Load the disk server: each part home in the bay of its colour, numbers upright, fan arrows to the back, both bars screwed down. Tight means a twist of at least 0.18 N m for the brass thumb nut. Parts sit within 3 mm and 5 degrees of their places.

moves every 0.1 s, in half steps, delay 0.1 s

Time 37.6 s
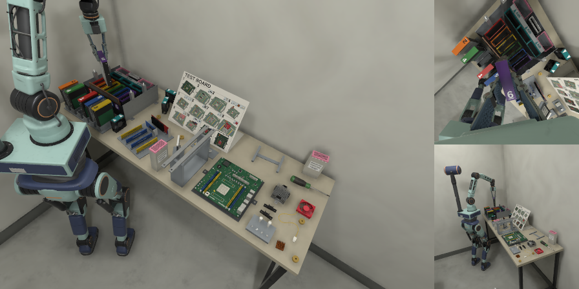C548 R373664535500600500589500545026e368565452

R550506511501570498500
R550514511501570498500
R547522511500570500500
R541534509500568500500
R535546507501564498500e516516525
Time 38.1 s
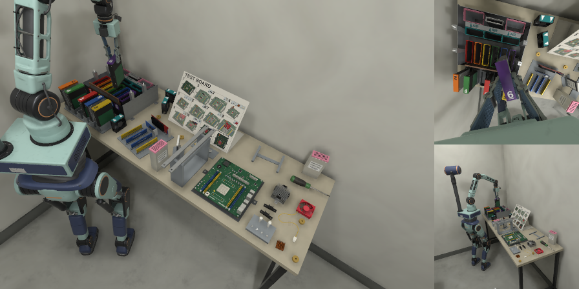C548 R386668538500600500598500480026e370568458

R522554504500550500500
R510554500500532500500
R500540500500514500500
R498524499
R501510498500500500500
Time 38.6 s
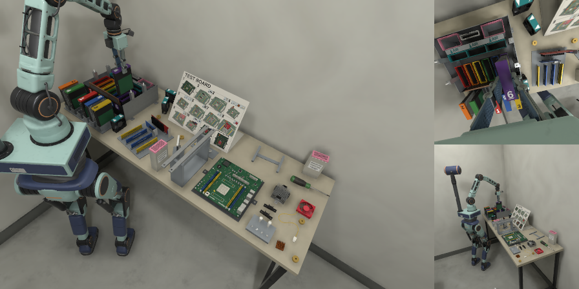C548 R392683539500600500583500444026e373572464

hold
hold
hold
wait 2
R500504500
R502512501
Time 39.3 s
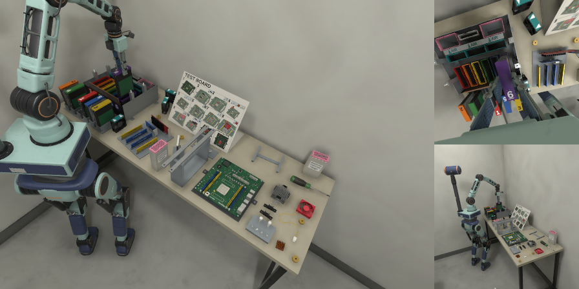C548 R392684539500600500583500444026e373572465

R502520501
R502524501
R500526500
R500526500
R500532500
